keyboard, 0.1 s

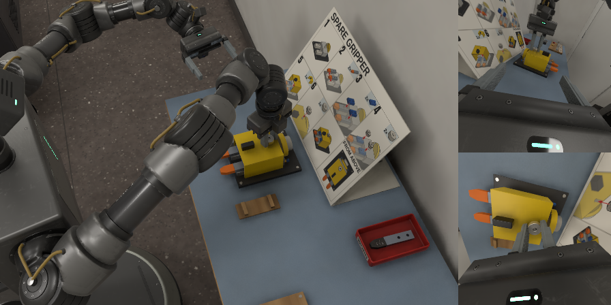R 51 1100 759, 0 100 0, 75 0 67, 24. L -82 1068 985, 51 12 -85, -85 -5 -52, 110. Base. Camera 1190, -4 84 55, 100 5 0

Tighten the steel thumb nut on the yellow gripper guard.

R> e12 x24
